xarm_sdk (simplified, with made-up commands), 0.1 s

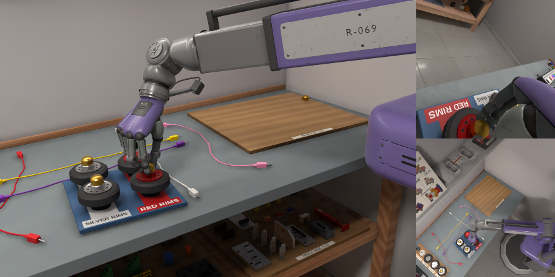R 526 357 78, -1 -1 -100, -43 90 0, 16, tips 14 31 122, 24 63 122, 7 62 122, -8 30 75, -17 31 66. Base. Camera -196 693 447, 77 -52 -37, -57 -82 -3
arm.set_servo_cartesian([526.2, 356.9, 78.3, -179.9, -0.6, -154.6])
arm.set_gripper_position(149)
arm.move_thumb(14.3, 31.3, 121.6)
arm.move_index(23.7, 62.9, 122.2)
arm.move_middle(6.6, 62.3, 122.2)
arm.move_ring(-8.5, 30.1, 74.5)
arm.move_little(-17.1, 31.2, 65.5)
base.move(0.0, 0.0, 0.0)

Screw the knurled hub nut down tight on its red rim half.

arm.set_servo_cartesian([525.9, 358.0, 78.3, -180.1, 0.0, -181.1])
arm.set_gripper_position(14)
arm.move_thumb(17.2, 50.1, 114.9)
arm.move_index(22.6, 56.1, 120.6)
arm.move_middle(6.2, 54.5, 119.4)
arm.move_ring(-8.5, 29.1, 70.5)
arm.move_little(-16.1, 31.2, 61.5)
